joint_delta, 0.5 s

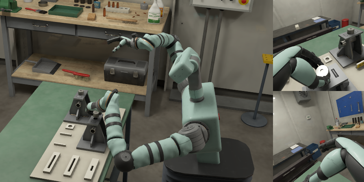R joints 125 92 -68 127 -158 109 -70, 531 -266 404, 85 33 -41, 40 -91 11, 81, tips 13 -10 103, 18 89 104, 3 90 105. L joints 81 47 -36 109 91 -95 104, 559 28 176, -5 -51 -86, -100 8 0, 23, tips 13 -18 104, 18 -54 105, 4 -54 105. Torso joints 162. Base. Camera 269 1644 1241, 5 -87 -49, -99 -9 6

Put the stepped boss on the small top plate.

R500500500500500501500500 L511488486491501467503485t501484496i499509497m500506498 B500500500
